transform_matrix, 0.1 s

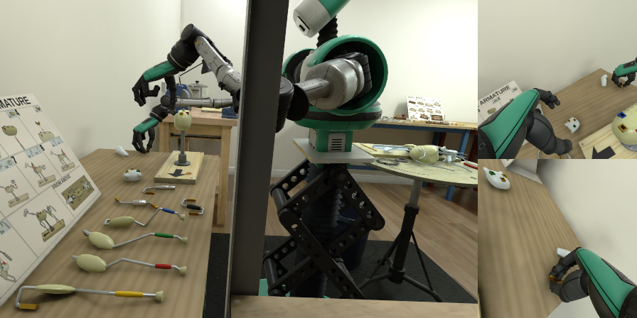R 654 -245 868, 0 0 -100, 79 61 0, 5, tips 15 35 124, 24 53 126, 6 57 125, -10 42 57, -22 41 52. L 526 89 1098, 7 -25 -97, -100 5 -8, 72, tips 15 -3 124, 24 -90 126, 6 -91 125, -10 -40 66, -21 -39 59. Base. Camera 318 995 1190, -5 -96 -26, -100 3 7
right matrix: -0.610 0.793 0.003 0.654 0.793 0.610 -0.002 -0.245 -0.003 0.001 -1.000 0.868; gripper: 0.005; thumb: 0.015 0.035 0.124; index: 0.024 0.053 0.126; middle: 0.006 0.057 0.125; ring: -0.010 0.042 0.057; little: -0.022 0.041 0.052
left matrix: -0.065 -0.996 0.068 0.526 -0.968 0.046 -0.248 0.089 0.244 -0.082 -0.966 1.098; gripper: 0.072; thumb: 0.015 -0.003 0.124; index: 0.024 -0.090 0.126; middle: 0.006 -0.091 0.125; ring: -0.010 -0.040 0.066; little: -0.021 -0.039 0.059
base: 0.000 0.000 0.000

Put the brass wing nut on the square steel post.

right matrix: -0.613 0.790 0.007 0.651 0.790 0.613 0.002 -0.240 -0.003 0.007 -1.000 0.896; gripper: 0.000; thumb: 0.016 0.047 0.120; index: 0.022 0.046 0.123; middle: 0.006 0.051 0.122; ring: -0.010 0.042 0.056; little: -0.021 0.040 0.052
left matrix: -0.173 -0.984 0.038 0.519 -0.946 0.156 -0.283 0.099 0.273 -0.085 -0.958 1.088; little: -0.022 -0.039 0.059
